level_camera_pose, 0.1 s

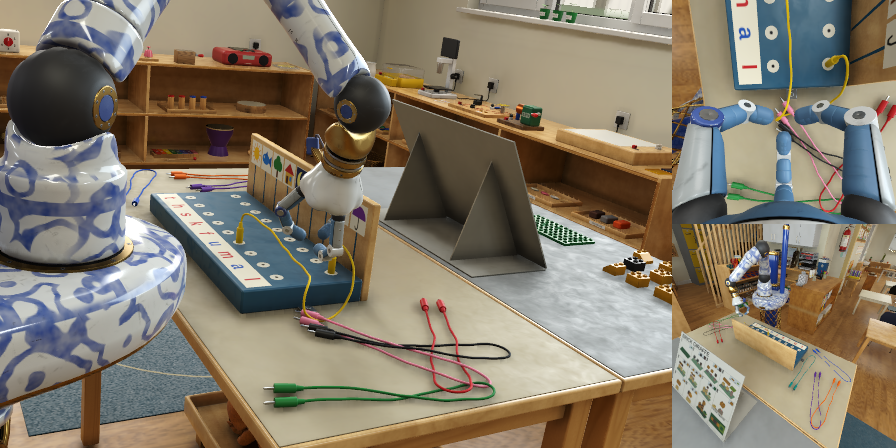R 11 377 1087, -17 91 37, 98 19 -3, 27, tips 0 -21 132, 18 11 133, -18 10 132. Base. Camera 1244, 4 30 95, 99 -12 0
R503594522483591537598519497027t500500500i500500500m500500500 B500500500

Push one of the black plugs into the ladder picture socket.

R509598513464590526592539492027
